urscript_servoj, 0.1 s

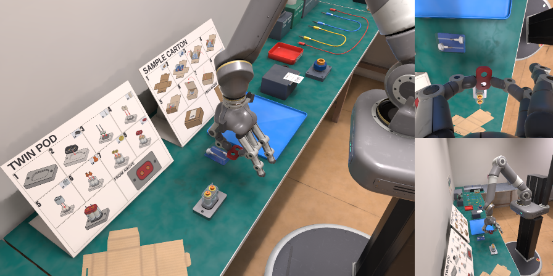R joints 29 36 33 129 -47 34 -136, 449 16 123, -6 2 -100, -95 30 7, 26, tips 0 -26 157, 30 103 172, 0 23 160, -30 103 172. Torso joints 818. Camera 289 750 880, 23 -69 -68, -95 -31 -1
servoj([0.5037, 0.6313, 0.5841, 2.2463, -0.8246, 0.5929, -2.3715])
rq_move(212)
set_thumb([0.000, -0.026, 0.157])
set_index([0.030, 0.103, 0.172])
set_middle([0.000, 0.023, 0.160])
set_ring([-0.030, 0.103, 0.172])
set_torso([0.818])

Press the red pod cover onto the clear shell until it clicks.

servoj([0.4071, 0.6642, 0.6065, 2.1819, -0.8169, 0.6392, -2.3240])
rq_move(237)
set_thumb([0.000, -0.025, 0.157])
set_middle([0.000, 0.020, 0.159])
set_ring([-0.030, 0.103, 0.173])
